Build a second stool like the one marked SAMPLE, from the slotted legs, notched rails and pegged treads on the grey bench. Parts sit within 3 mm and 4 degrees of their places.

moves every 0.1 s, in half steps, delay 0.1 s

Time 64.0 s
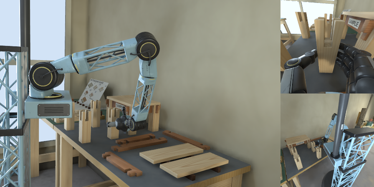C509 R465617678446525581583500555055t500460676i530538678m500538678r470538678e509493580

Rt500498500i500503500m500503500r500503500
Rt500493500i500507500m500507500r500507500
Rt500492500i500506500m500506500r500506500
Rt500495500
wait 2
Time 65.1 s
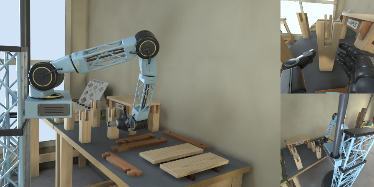C509 R467615675446525581583500555068t500453676i530545678m500545678r470545678e509491578

R555456430499486486500
R557458434499472474500
R557464445497464466500e459420527
R554466455496462463500e458426536
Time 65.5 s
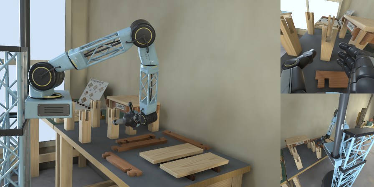C509 R478607661441532574576491564068t500453676i530545678m500545678r470545678e503478574

R551468465495462460500e457432538
R548472470495462460500e457438538
R544476477495462460500
R541478482493462461500
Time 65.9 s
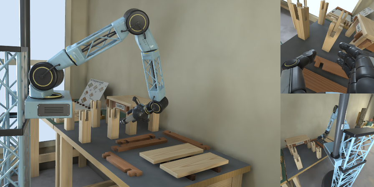C509 R488601653436551558553475581068t500453676i530545678m500545678r470545678e495464580

R539482488493464461500
R537488492494464459500
R535494495494464459500
R533498499492464458500
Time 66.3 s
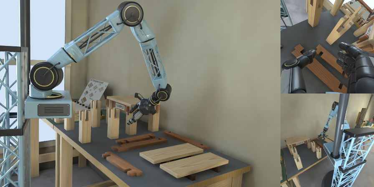C509 R496599650440569540524468592068t500453676i530545678m500545678r470545678e487454587

R531504502492464458500
R527512504492464458500
R526522506492464458500
R524530507492464458500
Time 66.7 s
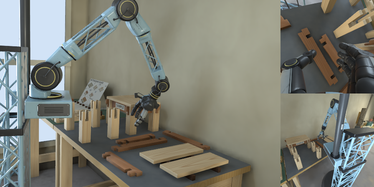C509 R502601650454586524493470595068t500453676i530545678m500545678r470545678e480448594

R521540508492464458500
R518550508490466457500
R516562509490466457500
R514570508491464460500
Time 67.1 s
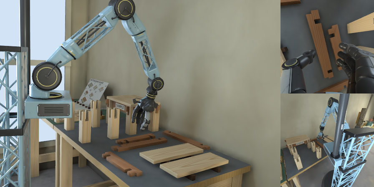C509 R507610651475596510464481591068t500453676i530545678m500545678r470545678e475446603

R510574506492468465500
R508570502494474471500
R503556502498484480500
R499540502497490489500
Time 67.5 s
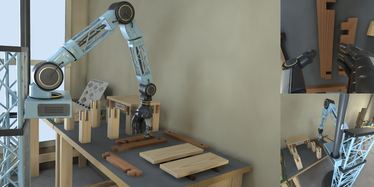C509 R510624651495600503443495582068t500453676i530545678m500545678r470545678e474450616

R500522500499496495500
hold
hold
hold
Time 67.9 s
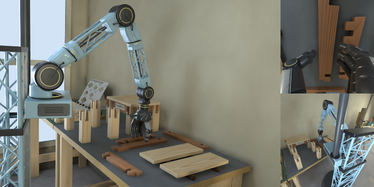C509 R510627651498600502441497581068t500453676i530545678m500545678r470545678e474453621

hold
R500512500
R501524498
R503538499
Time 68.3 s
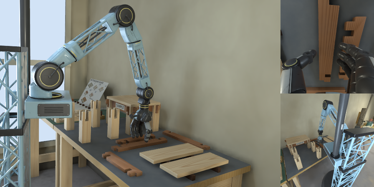C509 R510629651498600502441497581068t500453676i530545678m500545678r470545678e474453621

R502540501e517530519
R498536499
R498528499
R498516499
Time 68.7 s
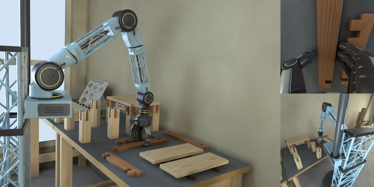C509 R510636651498600502441497581068t500453676i530545678m500545678r470545678e478459624

hold
hold
hold
Rt500502501i500498500m500498500r500498500
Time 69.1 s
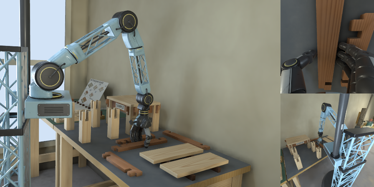C509 R510637651499600502441498581068t500453675i530545678m500545678r470545678e478460625

R500502500t500505501i500495500m500495500r500495500
Rt500509500i500491500m500491500r500491500
Rt500512500i500489500m500489500r500489500
Rt500505500i500498500m500498500r500498500
Rt500512498i500496499m500496499r500496499
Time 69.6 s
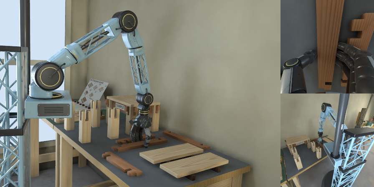C509 R510637651499600502441498581057t500457676i530538678m500538678r470537678e478460626

Rt500523494i500491498m500491498r500491498
Rt500529492i500487497m500487497r500487497
R498500499i500487497
R498486499t500529491i500484496m500484496r500484496
R500466500
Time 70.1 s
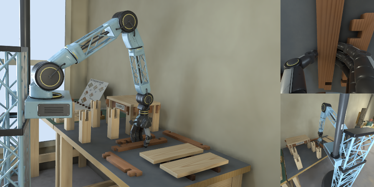C509 R510637651499600502441498581054t500460675i530537678m500537678r470537678e478460625

R500436500
R499410502502502501500t500528492
R496386507503504499500
R493370512504506498500
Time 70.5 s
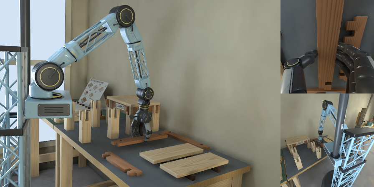C509 R510626651499600502441497581054t500460675i530537678m500537678r470537678e473452621

R486364520507510495500e409410461
R481364528510514494500e402414461
R472370539513518494500e400422460
R466376550517520491500
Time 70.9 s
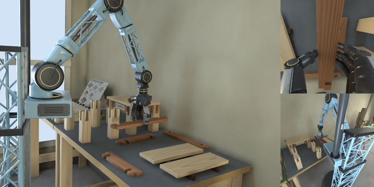C509 R507600655502600507447495584054t500460675i530537678m500537678r470537678e456434613

R457388563520524489500
R449398575525528489500
R441412586528532488500
R437422588531532490500
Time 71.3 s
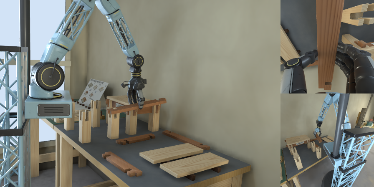C509 R499577667512597520461486591054t500460675i530537678m500537678r470537678e436422605

R438440582531528490500
R447456571528524491500
R453468565526522492500
R458474556524518495500
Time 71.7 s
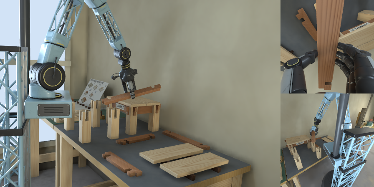C509 R488565684524591535478470593054t500460675i530537678m500537678r470537678e421416602

R461480547521514496500
R466482538519514495500
R464484542519514495500
R452484555525518494500
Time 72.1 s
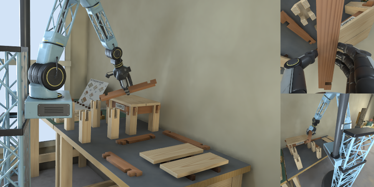C509 R481560694532584544488457590054t500460675i530537678m500537678r470537678e414415603

R441482565535524492500e470502524
R431486571541528489500
R427488566544528488500
R430496556541524489500
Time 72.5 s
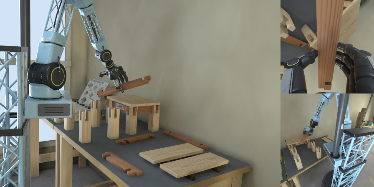C509 R470557706543571555499439579054t500460675i530537678m500537678r470537678e407415608

R438502547543524490500
R441506537541522489500
R443512530541522489500
R445518519541522489500
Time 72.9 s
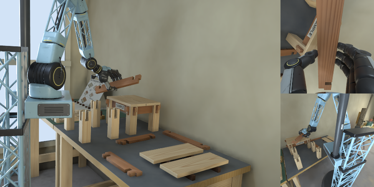C509 R458556716558551564506419559054t500460675i530537678m500537678r470537678e405419620

R449522512541520489500
R451530504539520488500
R456536495538520487500
R459544487536520486500e460594627
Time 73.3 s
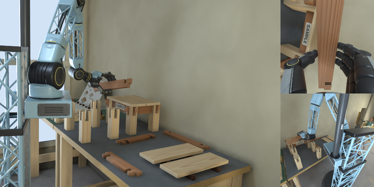C509 R448559719570529565507406533054t500460675i530537678m500537678r470537678e403429641

R467552481533518487500e436602622
R469556477532516489500e419608615
R475564476527514490500e434614605
R480576475521512491500
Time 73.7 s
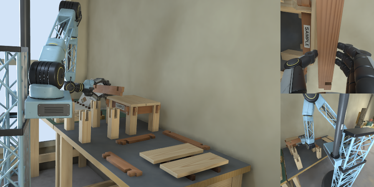C509 R441568716579508560503401510054t500460675i530537678m500537678r470537678e392448664

R490572481513510494500
R497552489507506495500
R500526496
R502512497
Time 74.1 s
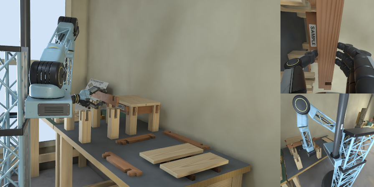C509 R438581712583498556499400499054t500460675i530537678m500537678r470537678e386467679

hold
hold
hold
hold
hold
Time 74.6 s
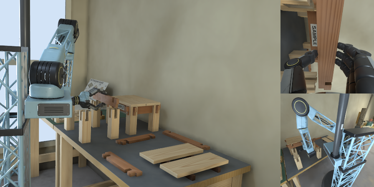C509 R438582712583498555498400499054t500460675i530537678m500537678r470537678e386469680

R500504500
R500508500
R500512500
R501512498
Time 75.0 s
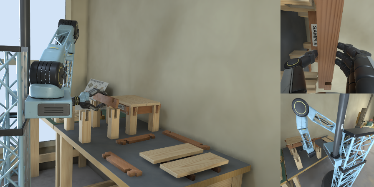C509 R438584712583498555498400499054t500460675i530537678m500537678r470537678e386470681

R501512498
R501510498
R500510500
R501510498
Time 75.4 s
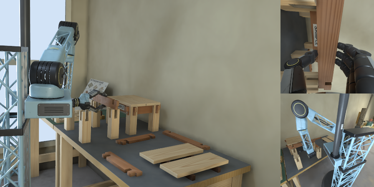C509 R439586712583498555498400499054t500460675i530537678m500537678r470537678e386473682

hold
hold
hold
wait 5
R501510498499500502500
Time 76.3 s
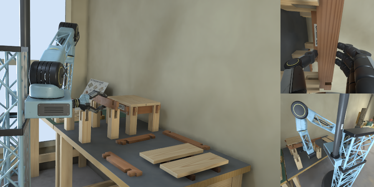C509 R439587712583498555498400499054t500460675i530537678m500537678r470537678e386474683

R499520497
R499532497
R500540500
R500542500
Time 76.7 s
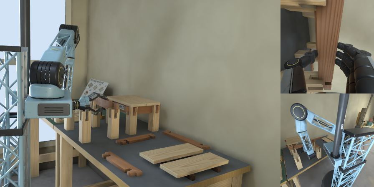C509 R439592711583499555499400499054t500460675i530537678m500537678r470537678e386477684

R501540498
R499530497
R500520500
R500514500
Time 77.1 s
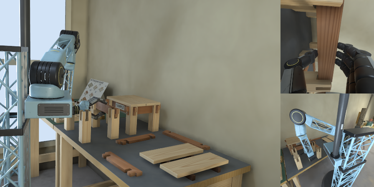C509 R439599712583499555499400499054t500460675i530537678m500537678r470537678e386485688

R501510498
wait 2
Rt500514497i500492499m500492499r500492499
Rt500499500i500499500m500499500r500499500
Ri500501500m500501500r500501500
Rt500499500
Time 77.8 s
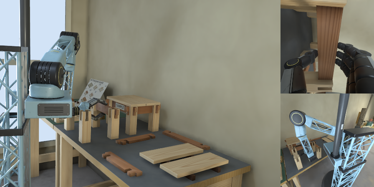C509 R439601712583498555499400499056t500459676i530538678m500538678r470538678e386488689

hold
R500500500t500499500i500501500m500501500r500501500
Rt500495500i500504500m500504500r500504500
Rt500490500i500509500m500509500r500509500
Rt500490500i500510500m500510500r500510500
Rt500494500i500507500m500507500r500507500
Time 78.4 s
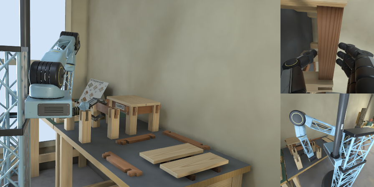C509 R439601712583499555499400499069t500453676i530545678m500545678r470545678e386487689

Ri500503500m500503500r500503500
hold
R492500493
R479500485e473502498
R462494473499500502500e436494491
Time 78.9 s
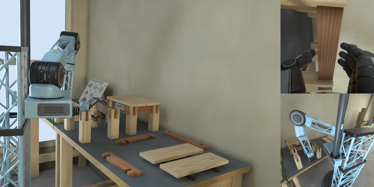C509 R438601711583499555499400499077t500449676i530550678m500549678r470549678e384488689

R447484464e427478485
R445468463497502505500e450456475
R468450472496504511500e493420461
R495432485494506515500e546390448
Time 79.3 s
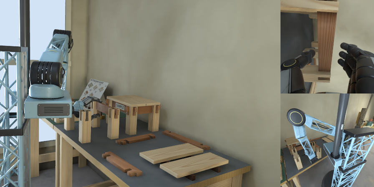C509 R428597704583502555502400501077t500449676i530550678m500549678r470549678e375479684

R508422491493506517500e588380440
R518424497493504519500e596380431
R533428503493502519500e580386419
R543434506494502518500
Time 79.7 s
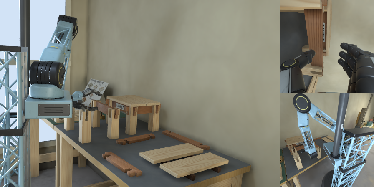C509 R429584703584513552512401505077t500449676i530550678m500549678r470549678e387461675

R549436508495502520500
R559440509494500522500
R573440510495498525500
R586446511495498525500
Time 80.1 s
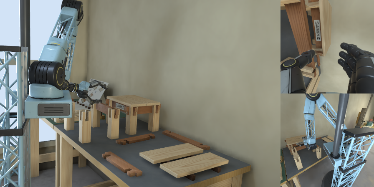C509 R439572704582526551526404508077t500449676i530550678m500549678r470549678e399440656

R604452512493498528500
R619462509492496530500
R634472504491494532500
R639484500491492532500
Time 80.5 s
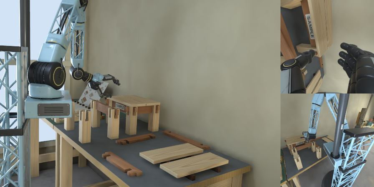C509 R458563707575543550543410513077t500449676i530550678m500550678r470549678e410425633

R643494498491492532500
R643504493489492531500
R644514487487492530500
R644522484486492529500
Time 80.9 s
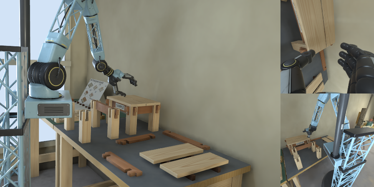C509 R486562707562561550559422521077t500449676i530550678m500550678r470549678e420421618

R642528483484492528500
R641532480482492527500
R639536479480492526500
R639538477480494526500
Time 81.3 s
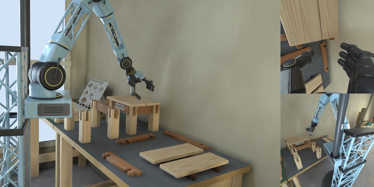C509 R513568704546576545571438533077t500449676i530550678m500550678r470549678e434425617

R634544476479492525500
R630548472477492524500
R626554471475492523500
R620556473475494523500
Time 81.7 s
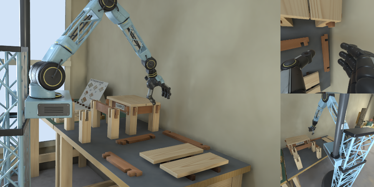C509 R540576699530589534578457545077t500449676i530550678m500550678r470549678e451437625

R609562476477494519500e602598524
R600566475478496517500e606600504
R590570473480496514500e596604505
R578576478481496512500e578608520
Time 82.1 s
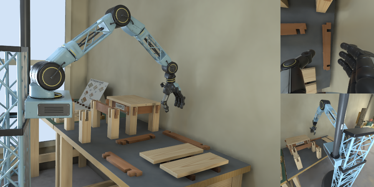C509 R562589693515597519581477554077t500449676i530550678m500550678r470549678e471456631

R565584484482496511500
R557594485485496510500
R550606485488498509500
R535606488490498506500
